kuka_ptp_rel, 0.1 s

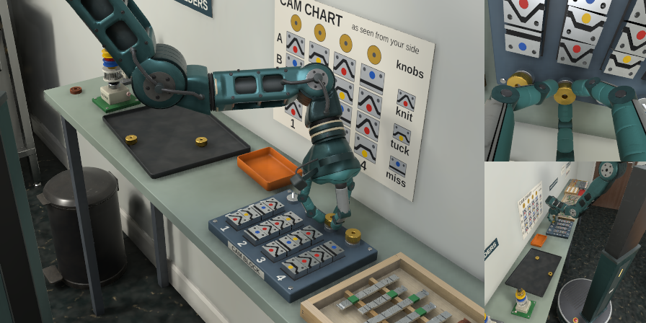R joints -9 24 67 -40 -80 -98, 547 4 49, 6 0 -100, -36 93 -2, 21, tips 0 -19 151, 15 9 151, -17 10 152. Torso joints 790. Base. Camera 462 -976 729, -7 86 -50, 100 7 -1

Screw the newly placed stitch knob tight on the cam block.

PTP_REL {A1 0.13, A2 2.44, A3 -4.00, A4 1.33, A5 -5.80, A6 11.10}
GRIP(5.7)
SET_thumb({thumb_x 0.0, thumb_y 1.4, thumb_z -0.7})
SET_index({index_x -1.5, index_y -1.3, index_z -0.6})
